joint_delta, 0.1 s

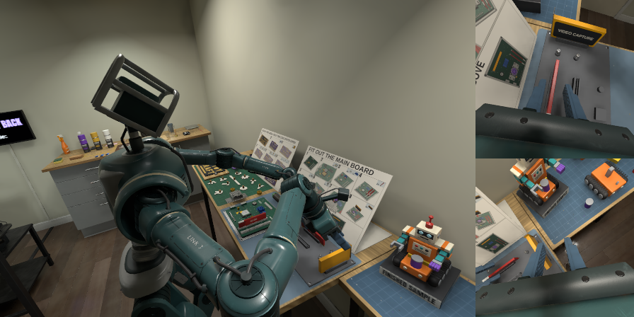R joints 76 71 -75 118 -126 82 71, 496 -364 182, 51 -24 -82, -41 -91 1, 35. L joints 77 -5 -96 41 -60 51 -59, 561 -154 63, 0 -65 -76, -100 0 1, 32. Torso joints 437. Base. Camera 110 -732 643, 29 89 -36, 92 -36 -13

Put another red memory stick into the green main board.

L484491502478499497482500 B500500500
